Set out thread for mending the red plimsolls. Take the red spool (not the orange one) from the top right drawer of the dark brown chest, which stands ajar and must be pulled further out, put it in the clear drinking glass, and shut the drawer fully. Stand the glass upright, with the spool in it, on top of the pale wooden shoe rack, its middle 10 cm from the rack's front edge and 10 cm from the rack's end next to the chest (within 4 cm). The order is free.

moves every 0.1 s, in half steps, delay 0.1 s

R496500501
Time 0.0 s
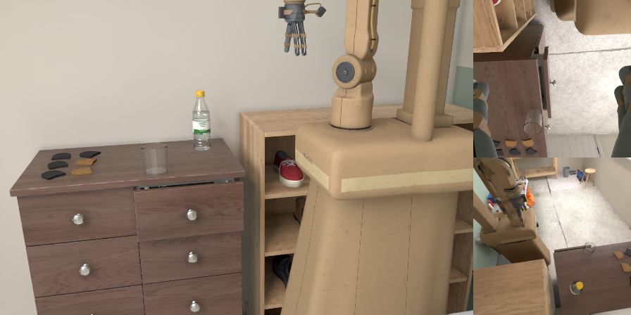C517 R540524583500600500520500402106t500437622i510562623m490562623e577477546

R496504501
R498516502e500514500
R498530502e500532500
R498540500e500542500
R496550501e500542500
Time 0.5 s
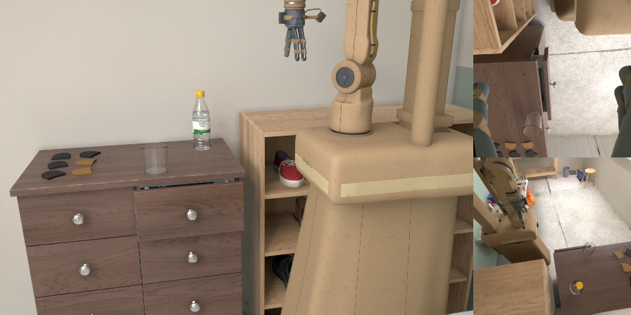C517 R540531583500600500520500402106t500437622i510562623m490562623e577483546

R496550503e500542500
R498546502e500542500
R498544500e500542500
R496544501e500542500
R496542501e500542500
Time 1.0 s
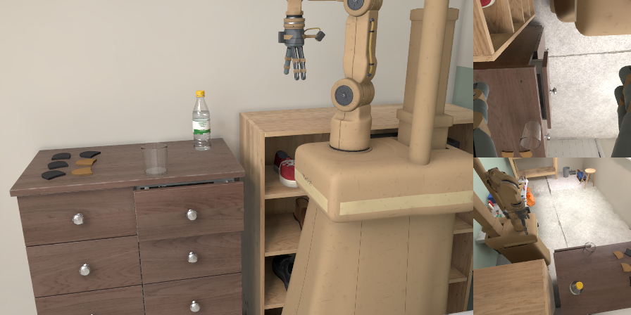C517 R540543583500600500520500402106t500437622i510562623m490562623e577495546

R498542500e500542500
R498540502e500542500
R498540502e500542500
R496540501e500542500
R496532501e498542502
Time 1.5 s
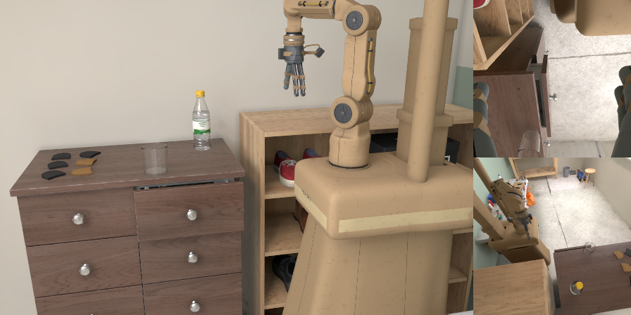C517 R540554583500600500520500402106t500437622i510562623m490562623e577506546

R498520500e498530502
R498508502
hold
hold
hold
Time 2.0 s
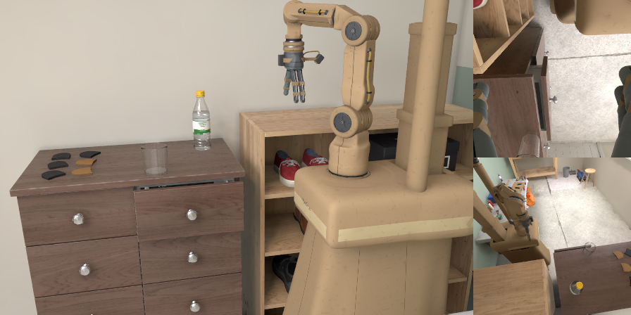C517 R540556583500600500520500402106t500437622i510562623m490562623e577510546

R484520499497508505500t500502500i500498500m500498500
R467542495493518509500t500508500i500492500m500492500
R452562491490528514500t500512500i500488500m500488500
R439576487487534520500t500511500i500489500m500489500
R435584488487538522500t500509499i500490499m500490499
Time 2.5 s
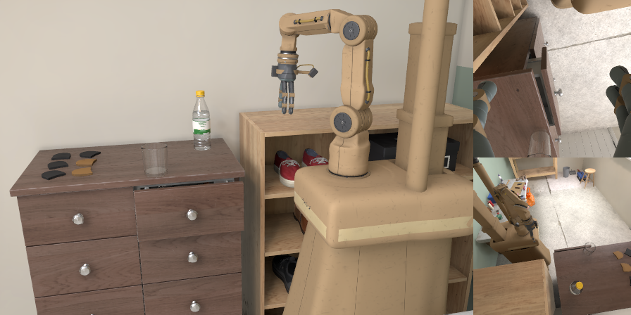C517 R529571580487599493498493400087t500449623i510550624m490550624e575510548

R435586486487538522500t500507500i500489500m500489500
R435586484488538524500t500506500i500489500m500489500
R432586482488540524500t500506500i500488500m500488500
R432586480487542522500t500506500i500489500m500489500
R432584478489544520500t500507500i500496500m500496500
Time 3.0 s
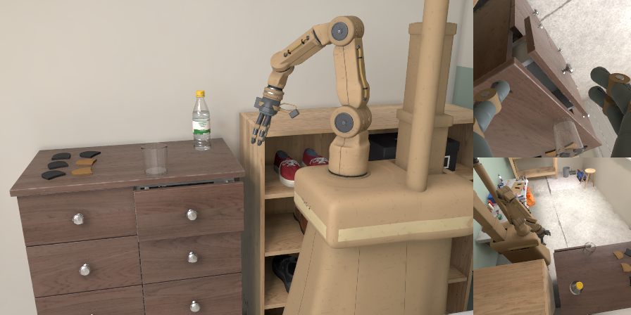C517 R512592576467594490468479408064t500457623i510535623m490535623e567511554

R430578477493546517500t500508500i500495500m500495500
R429570475494546513500t500509500
R431562474495546509500t500500499
R435552476497542507500t500512498i500488498m500488498
R448538480499534504500t500503500i500499500m500499500
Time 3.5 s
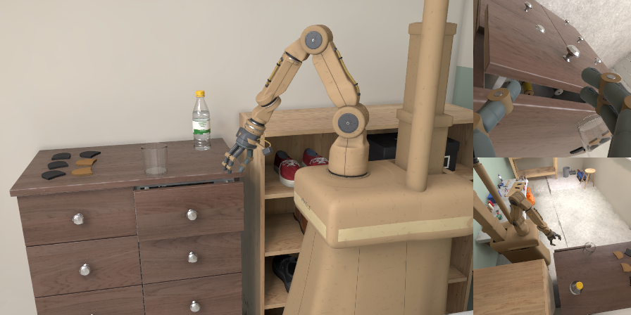C517 R493612569456590504433470432044t500468622i510527623m490527623e548517557

R459526486500526502500t500511499i500494499m500494499
R462520490500524502500t500498501i500505501m500505501
R458522490498524502500
R452526489498528498500
R444530489497532496500t500498500e453538483
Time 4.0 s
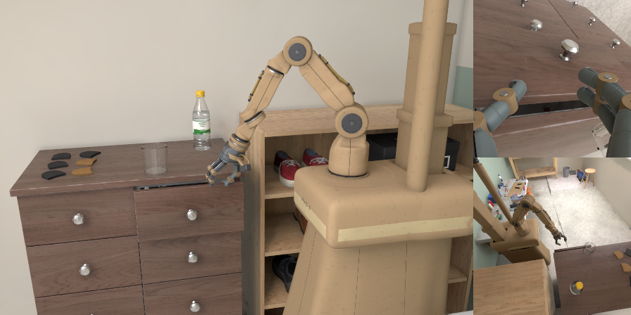C517 R482620566459590515418471450047t500469623i510530623m490530623e536524554

R436532494495536497500e457554483
R434540494493542493500
R443536497491536491500
R458530503493528493500
R476518504495518497500
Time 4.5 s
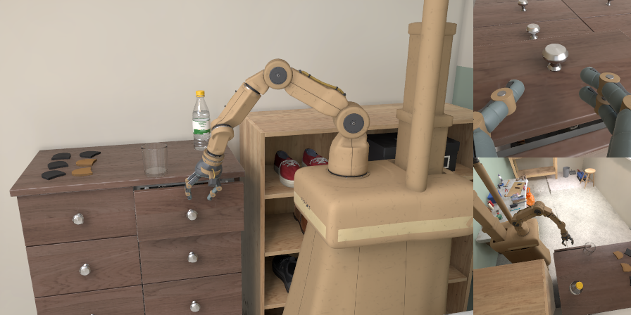C517 R469629565471593521405475480048t500468622i510530624m490530624e525539551

hold
hold
R498500502
hold
R498504502
R493522507
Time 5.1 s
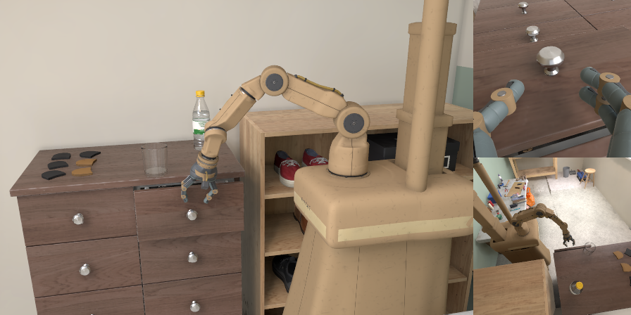C517 R468630565471593521405475481048t500468622i510530624m490530624e524541551

R487538510
R486546512
R486546512
R485540510
R489532508
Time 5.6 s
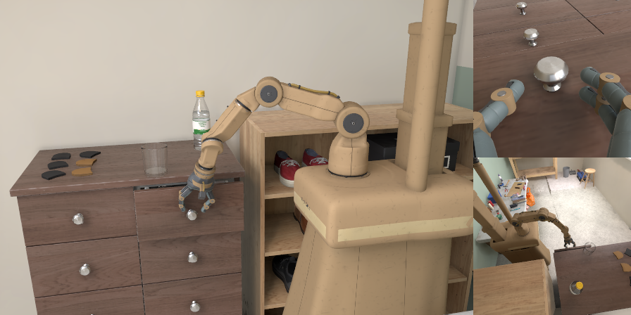C517 R465640568471593521405475481048t500468622i510530624m490530624e520552553

R495518505
hold
hold
Rt500504500i500496500m500496500
Rt500509500i500491500m500491500
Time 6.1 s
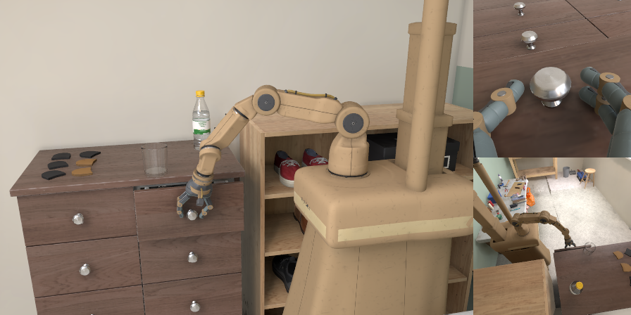C517 R464643569471593521405474481047t500469622i510530624m490530624e519554553

Rt500512500i500488500m500488500
Rt500512500i500487500m500487500
Rt500503499i500497499m500497499
R498500500t500511496i500492497m500493497
Rt500522490i500484493m500488494
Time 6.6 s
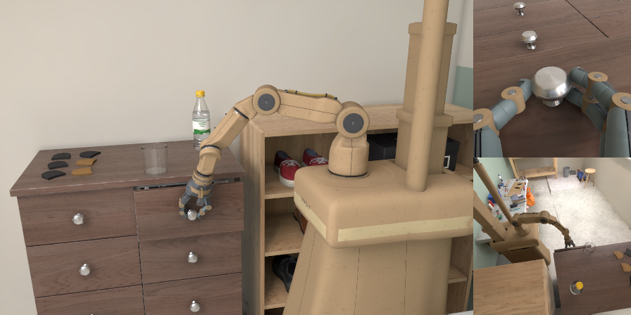C517 R464644569471593521405475481027t500477622i510521623m490516622e519554553

Rt500527487i500480492m500483493
R499498496m500488495
R501498480t500527487i500476491m500490497
R504498459m500491497
R510498436
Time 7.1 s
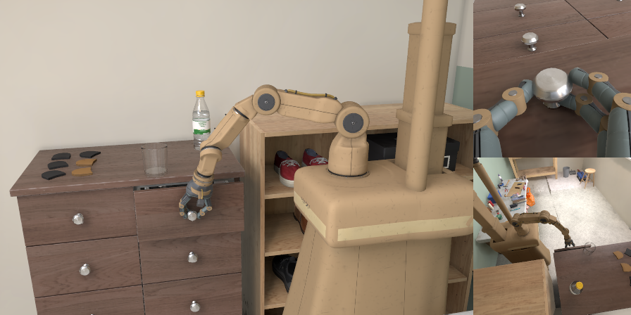C517 R465644564471593521405474482021t500479621i510520623m490509619e519554551

R514498419
R514498411
R516498406
R515498404
R515498404498500500500
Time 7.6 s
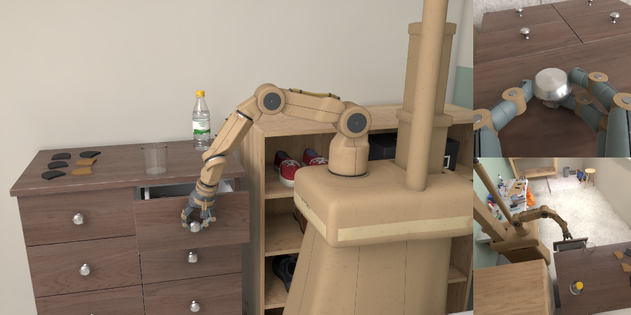C517 R469644542471593521405475482021t500479621i510520623m490509619e521551538

R515498404
R515498404
R515498404
R514498407
R513498415
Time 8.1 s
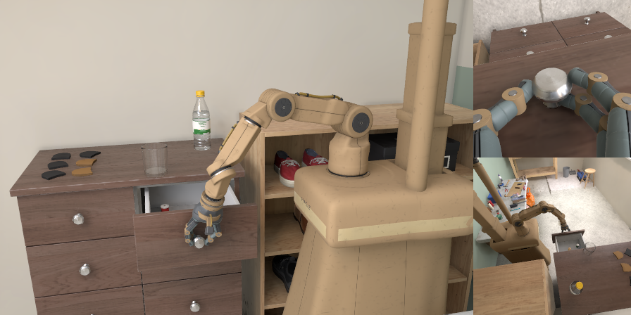C517 R474644521471593522405474482021t500479621i510520623m490509619e524554524

R511498427
R507498444
R504498459t500520493i500483495m500494498
Rt500506499i500495499m500498500
R498498488t500499500i500501500m500501500
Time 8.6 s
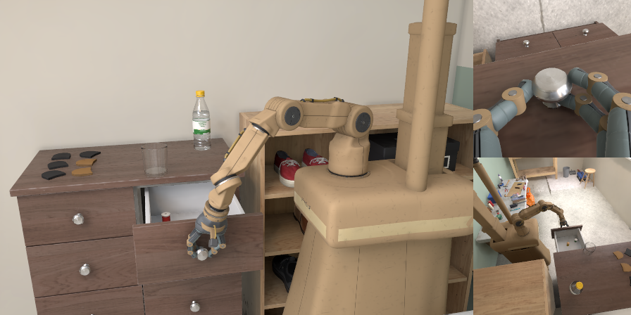C517 R476644509471593521405474482022t500478622i510520623m490509620e527556518

Ri500501500m500502500
Rt500499499i500502500m500503500
Rt500499499i500503500m500503500
Rt500496500i500506500m500511502
Rt500495500i500505500m500518503
Rm500521503
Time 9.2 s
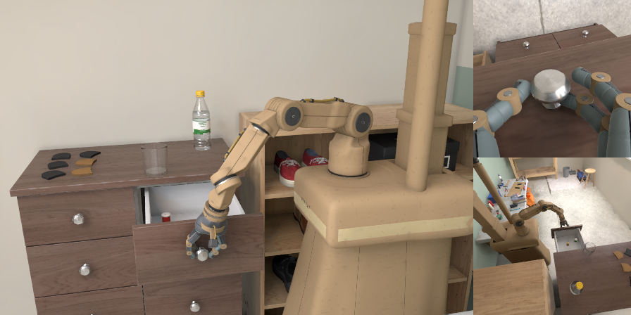C517 R476643508471593521405474482034t500473622i510526623m490516621e527556518

Rt500499501m500519502
Rm500507501
Rt500501500m500499500
Rm500495500
hold
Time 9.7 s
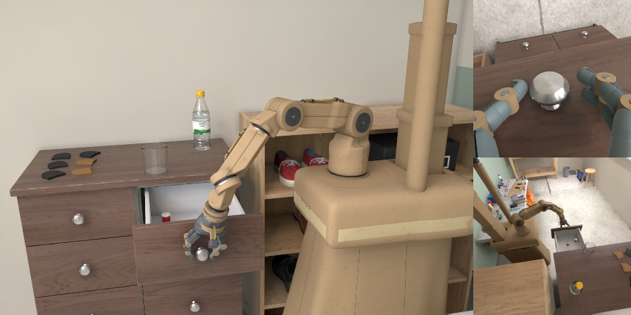C517 R476643508471593521405474482042t500472622i510527623m490529623e527556518

hold
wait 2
R498500502
R499500504
hold
hold
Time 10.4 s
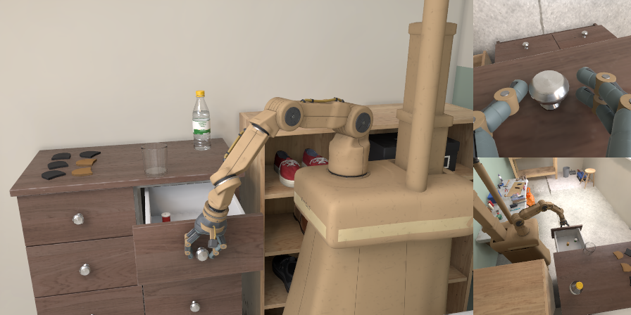C517 R476643508471593521405474482041t500472622i510527623m490527623e527556518

R500496502t500499500i500501500m500501500
R504476501t500498500i500503500m500502500
R512454502t500500501i500501500m500501500
R516432499502496500500
R518418497504492501500t500501500i500499500m500499500
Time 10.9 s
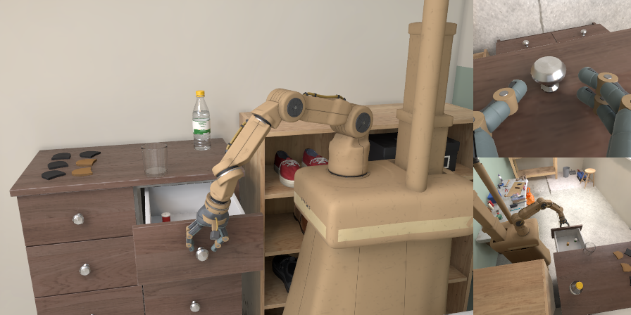C517 R478632508470593521406474479043t500471623i510529623m490528623e530548519

R511416494509488503500
R503422495512484502500
R492436511514482502500
R483452531514480502500
R474472553516478501500
